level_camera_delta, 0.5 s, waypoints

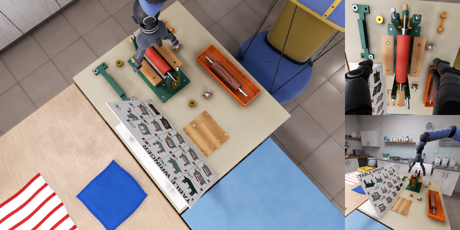R -93 935 481, 0 100 0, 77 0 64, 152, tips 0 -89 178, 15 89 179, -15 87 179. Base. Camera 1107, -3 97 25, 100 3 0

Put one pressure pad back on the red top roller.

R501487500500494500483t500510499i500489500m500490499 B500500500
